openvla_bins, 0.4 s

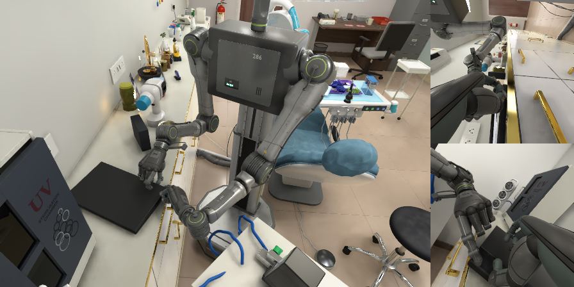R -262 186 1051, -17 96 23, -22 19 -96, 28, tips 24 24 129, 20 87 129, 7 52 88, -12 48 78, -25 46 71. L -220 245 1036, -81 26 52, -4 86 -50, 0, tips 39 -93 112, 30 -126 146, 6 -48 76, -12 -45 70, -26 -44 65. Camera 868, 4 -77 -64

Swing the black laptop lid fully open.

128 118 119 111 123 130 29 128 127 128 128 128 128 128 128 128 128 128 128 128 128 128 128 127 127 128 128 128 0 128 128 128 130 125 127 128 128 128 128 128 128 128 128 128
